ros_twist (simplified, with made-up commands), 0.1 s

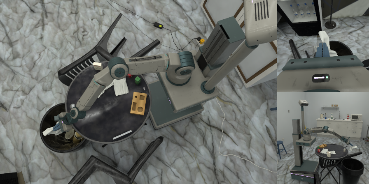R 903 49 796, 82 2 -57, 3 -100 -1, 2. Base. Camera 497 395 2058, -12 -29 -95, -93 36 1

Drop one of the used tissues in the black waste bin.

twist: {linear: {x: 0.108, y: -0.038, z: 0.004}, angular: {x: 0.03, y: -0.07, z: 0.01}}
gripper: {position: 0.000}
cmd_vel: {linear: {x: 0.000, y: 0.000}, angular: {z: 0.00}}
